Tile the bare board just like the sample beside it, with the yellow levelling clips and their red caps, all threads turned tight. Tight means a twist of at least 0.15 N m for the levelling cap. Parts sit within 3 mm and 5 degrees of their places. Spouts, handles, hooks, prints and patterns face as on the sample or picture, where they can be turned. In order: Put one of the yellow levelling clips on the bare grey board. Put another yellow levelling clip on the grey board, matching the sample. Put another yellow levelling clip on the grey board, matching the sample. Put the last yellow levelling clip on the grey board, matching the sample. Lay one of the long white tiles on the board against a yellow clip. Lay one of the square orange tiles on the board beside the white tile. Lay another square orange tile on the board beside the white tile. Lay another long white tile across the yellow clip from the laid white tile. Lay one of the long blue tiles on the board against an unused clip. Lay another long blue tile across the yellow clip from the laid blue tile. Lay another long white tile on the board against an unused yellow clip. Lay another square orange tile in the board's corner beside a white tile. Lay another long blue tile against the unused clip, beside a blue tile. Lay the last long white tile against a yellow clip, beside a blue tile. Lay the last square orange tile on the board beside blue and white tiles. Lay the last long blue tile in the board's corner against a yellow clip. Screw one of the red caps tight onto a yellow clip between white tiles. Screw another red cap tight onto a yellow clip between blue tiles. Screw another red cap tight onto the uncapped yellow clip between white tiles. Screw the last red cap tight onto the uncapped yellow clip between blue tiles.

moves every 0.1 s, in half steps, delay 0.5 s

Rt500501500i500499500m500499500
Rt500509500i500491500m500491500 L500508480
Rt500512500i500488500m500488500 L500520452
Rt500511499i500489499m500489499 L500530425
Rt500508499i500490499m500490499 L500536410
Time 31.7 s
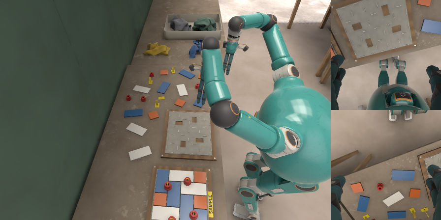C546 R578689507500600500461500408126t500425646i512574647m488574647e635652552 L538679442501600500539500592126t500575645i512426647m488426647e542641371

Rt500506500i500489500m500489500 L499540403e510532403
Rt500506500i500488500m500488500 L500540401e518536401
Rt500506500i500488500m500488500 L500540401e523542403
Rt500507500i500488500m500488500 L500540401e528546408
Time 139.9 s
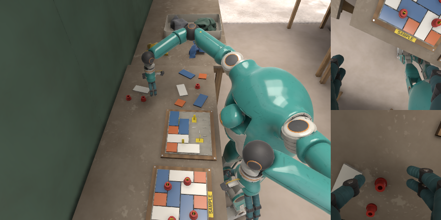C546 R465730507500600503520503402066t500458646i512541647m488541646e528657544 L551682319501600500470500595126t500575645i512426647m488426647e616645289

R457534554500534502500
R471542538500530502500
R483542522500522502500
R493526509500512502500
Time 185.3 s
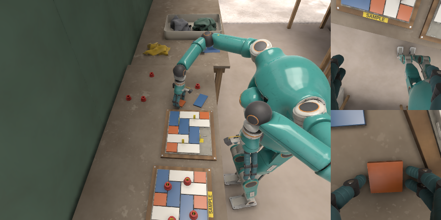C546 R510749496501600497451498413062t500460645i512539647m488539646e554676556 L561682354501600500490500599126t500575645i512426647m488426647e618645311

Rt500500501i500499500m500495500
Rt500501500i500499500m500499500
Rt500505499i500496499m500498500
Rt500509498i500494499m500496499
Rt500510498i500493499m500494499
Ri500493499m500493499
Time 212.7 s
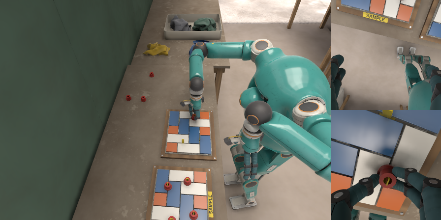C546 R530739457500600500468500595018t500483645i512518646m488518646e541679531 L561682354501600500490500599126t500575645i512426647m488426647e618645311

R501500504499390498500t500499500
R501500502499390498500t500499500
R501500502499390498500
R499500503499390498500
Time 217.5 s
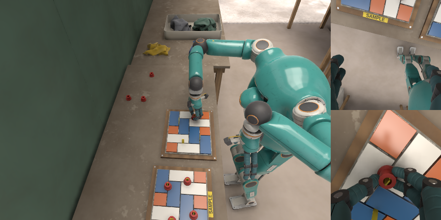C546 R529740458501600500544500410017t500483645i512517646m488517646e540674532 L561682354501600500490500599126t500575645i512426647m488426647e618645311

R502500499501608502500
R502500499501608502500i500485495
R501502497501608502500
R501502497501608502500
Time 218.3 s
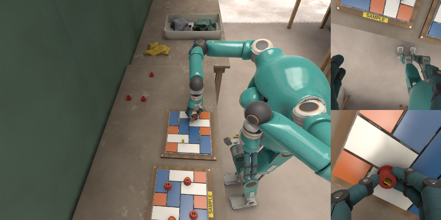C546 R530740458501600500409501459016t500483645i512517646m488516646e541676532 L561682354501600500490500599126t500575645i512426647m488426647e618645311

R499500498501608502500
R497502499500608500500e501506497
R497502499500600500500
R500500500501564502500
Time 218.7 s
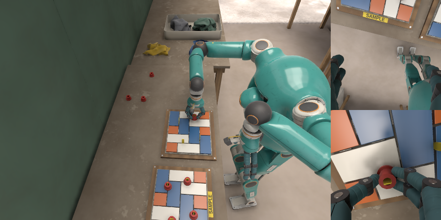C546 R530740457500600500407500538016t500483645i512517646m488516646e541678531 L561682354501600500490500599126t500575645i512426647m488426647e618645311

hold
R500500500500504500500
hold
Rt500514494i500489496m500490496
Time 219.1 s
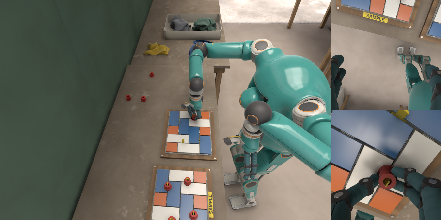C546 R529740457501600500463500593016t500483645i512517646m488516646e541680531 L561682354501600500490500599126t500575645i512426647m488426647e618645311

R500500500500496500500t500505498i500496499m500496499
R500500500500490500500t500499500i500501500m500501500
R500500500500474500500t500498500i500502500m500502500
R500502500499456498500t500497500i500503500m500503500
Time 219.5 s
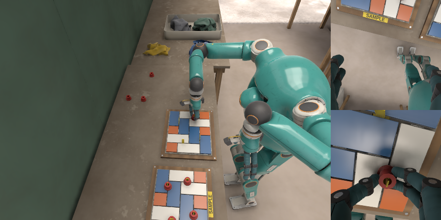C546 R529740457501600500481500598016t500483645i512517646m488516646e541680531 L561682354501600500490500599126t500575645i512426647m488426647e618645311

R500502500499428498500t500497500i500503500m500503500
R503500501499404498500m500503500
R503498501499392498500e498486501
R501500502499390498500t500499500
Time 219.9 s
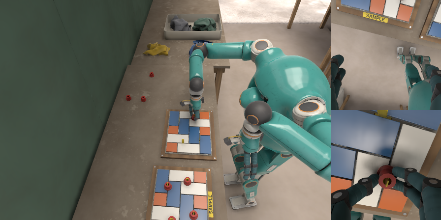C546 R529740457500600500476500597019t500481645i512518647m488517646e541680531 L561682354501600500490500599126t500575645i512426647m488426647e618645311

R501500502499390498500
R501500502499390498500t500499500
R499500503499390498500
R499500503499390498500e499486503
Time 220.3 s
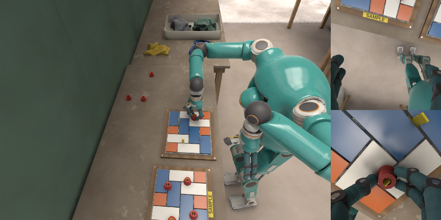C546 R530740457501600500426500567025t500478645i512521647m488521646e541680531 L561682354501600500490500599126t500575645i512426647m488426647e618645311

R499500503499390498500
R501500502499390498500
R500500500499390498500
R498500501499390498500
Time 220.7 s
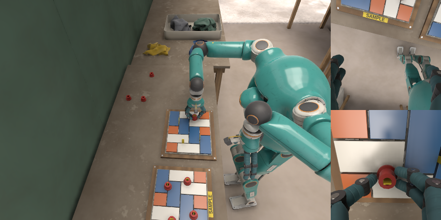C546 R530740458501600501400501491027t500478645i512522647m488521646e541678531 L561682354501600500490500599126t500575645i512426647m488426647e618645311

R496500501499390498500
R498500501499390498500e500488500
R497500499499390498500
R497498499499390498500
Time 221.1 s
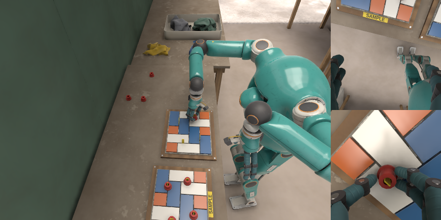C546 R530740458501600501438501421027t500477645i512522647m488521646e540676532 L561682354501600500490500599126t500575645i512426647m488426647e618645311

R500502500499390498500
R497500499499390498500
R497500499499390498500
R499500498499390498500e497490497
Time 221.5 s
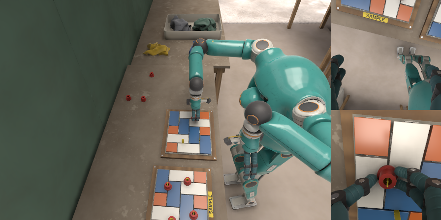C546 R529740458500600500516500401027t500477645i512522647m488521646e540674532 L561682354501600500490500599126t500575645i512426647m488426647e618645311

R499500498499390498500
R499498498499390498500
R499500498499390498500
R501500497499390498500
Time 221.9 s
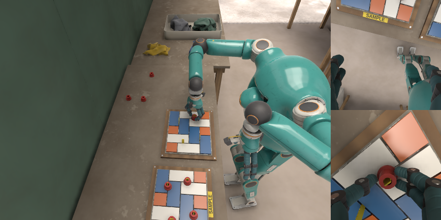C546 R529740458501600500583499444027t500477645i512522647m488521646e540673532 L561682354501600500490500599126t500575645i512426647m488426647e618645311

R502500499499390498500e499492498
R502500499499398498500
R500500500500436500500
R499500498500476500500
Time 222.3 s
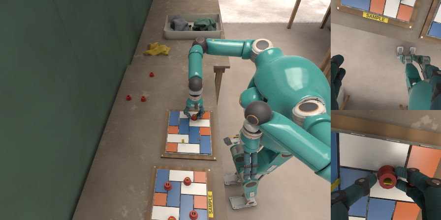C546 R529740458501600500597499523027t500477645i512522647m488521646e540672531 L561682354501600500490500599126t500575645i512426647m488426647e618645311

hold
hold
R500500500498504501500t500504500i500496500m500496500
R500500500498508501500t500505500i500495500m500495500
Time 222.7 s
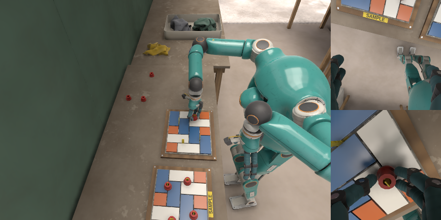C546 R529740457501600501555499584027t500477645i512522647m488521646e540671530 L561682354501600500490500599126t500575645i512426647m488426647e618645311

R500500500500510500500t500505500i500495500
R500500500500510500500t500505500i500495500m500495500
R500500500500510500500t500504499i500497499m500497499
R500500500500512500500t500511496i500491497m500492497
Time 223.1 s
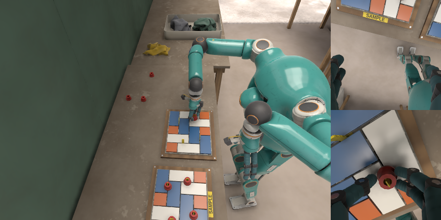C546 R529740457501600501551499586027t500477645i512522647m488521646e540671530 L561682354501600500490500599126t500575645i512426647m488426647e618645311

R500502500500528500500t500518491i500486494m500487494
R500502500501550502500t500519491i500486494m500486494
R499500503501576502500t500519492i500484494m500485495
R499500503501596502500t500518492m500485495e500498500
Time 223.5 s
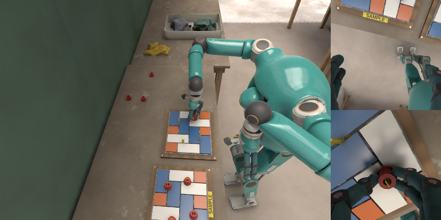C546 R529740457501600500557499582019t500481646i512518647m488518647e540671531 L561682354501600500490500599126t500575645i512426647m488426647e618645311

R499500503501606502500
R499500503501608502500
R501500502501608502500
R501500502501608502500
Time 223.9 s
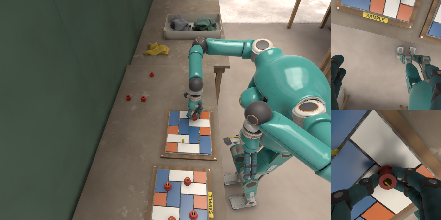C546 R529740457500600500578499563016t500483645i512517646m488517646e540672531 L561682354501600500490500599126t500575645i512426647m488426647e618645311

R501500502501608502500e500500500
R501500502501608502500
R501500502501608502500
R501500502501608502500
